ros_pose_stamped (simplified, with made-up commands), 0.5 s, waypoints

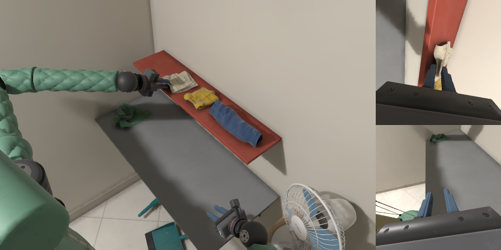R 581 37 156, -6 84 -53, 100 7 0, 28. L 718 579 348, 88 5 -47, 47 3 88, 15. Base. Camera 208 -330 1164, 39 57 -72, 82 -57 0
right_pose: {position: {x: 0.5809, y: 0.0366, z: 0.1558}, orientation: {x: -0.598, y: -0.639, z: -0.329, w: 0.354}}
right_gripper: {position: 0.0281}
left_pose: {position: {x: 0.7177, y: 0.5790, z: 0.3484}, orientation: {x: 0.589, y: 0.623, z: 0.374, w: 0.354}}
left_gripper: {position: 0.0150}
base: {forward: 0.0000, left: 0.0000, turn_left: 0.000}

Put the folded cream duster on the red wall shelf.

right_pose: {position: {x: 0.5811, y: 0.0366, z: 0.1557}, orientation: {x: -0.598, y: -0.639, z: -0.329, w: 0.354}}
left_pose: {position: {x: 0.6917, y: 0.5854, z: 0.3852}, orientation: {x: 0.617, y: 0.653, z: 0.320, w: 0.301}}
left_gripper: {position: 0.0260}
